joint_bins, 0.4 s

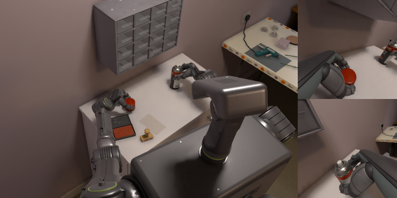R joints 19 32 78 27 -38 70, 789 -477 101, 60 51 -62, 65 -76 0, 55, tips 18 20 148, 24 92 149, 5 93 150, -15 87 145, -33 88 130. L joints 45 -11 44 38 -44 6, 765 -157 48, -13 -70 -71, -98 18 0, 55, tips 18 -20 148, 25 -92 149, 5 -93 149, -15 -86 144, -33 -89 130. Torso joints 872. Camera -179 347 1209, 57 -38 -73, -51 -86 5

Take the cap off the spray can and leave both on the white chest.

129 128 126 129 129 127 92 127 115 131 128 135 129 128 133 130 128 129 129 128 128 128 130 128 122 131 132 124 91 128 139 130 129 121 129 128 123 129 128 128 128 128 128 128 128
